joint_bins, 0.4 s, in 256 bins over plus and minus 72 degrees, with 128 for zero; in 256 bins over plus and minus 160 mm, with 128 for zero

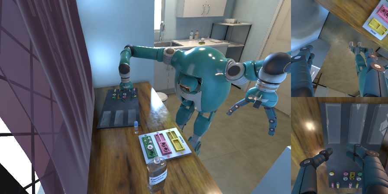R joints 88 83 -69 114 -87 82 -94, 453 -292 139, 0 1 -100, 83 -56 0, 33, tips 0 -26 146, 12 24 147, -12 24 147. L joints 55 123 -24 120 -58 87 -61, 341 398 303, 0 0 -100, 0 -100 0, 126, tips 0 75 145, 12 -74 147, -12 -74 147. Torso joints 431. Base. Camera 935 433 689, -57 -63 -53, -73 68 -2

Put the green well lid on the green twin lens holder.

114 151 130 120 135 118 98 67 128 128 128 128 128 128 128 128 128 128 128 128 128 128 128 128 255 128 128 128 128 128 128 128 128 128 128 128 128 128
